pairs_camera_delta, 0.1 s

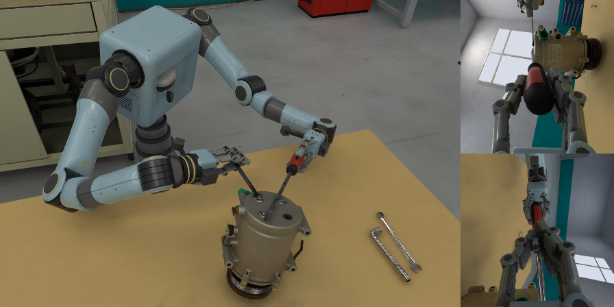R 30 15 927, 80 -13 58, 25 -82 -52, 0. L 176 19 996, -50 38 -78, -16 84 51, 30. Camera 824, 1 -76 -65

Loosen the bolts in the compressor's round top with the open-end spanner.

R: position x=-8 y=-1 z=-3 rotation rx=+1.1 ry=-2.9 rz=-1.2 | L: position x=+0 y=+0 z=+0 rotation rx=+0.3 ry=+0.3 rz=+0.0 grip=-29
